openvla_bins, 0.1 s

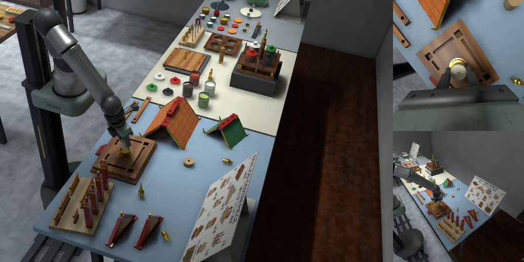R -293 42 1686, 10 62 78, 68 54 -51, 36. Base. Camera 2149, 10 -74 -66

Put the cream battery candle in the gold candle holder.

128 128 129 128 128 128 60 128 128 128
